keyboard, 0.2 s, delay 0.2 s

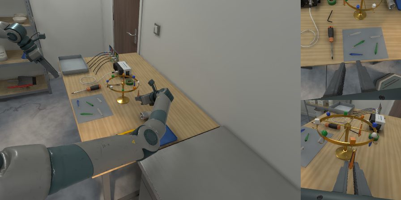R -11 645 916, -51 55 66, 79 -1 62, 13. L -483 523 913, 44 88 19, 52 -8 -85, 30. Base. Camera 726, 6 58 81, 100 -10 0

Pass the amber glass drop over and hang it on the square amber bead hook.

R> a1 f2 w1 x1
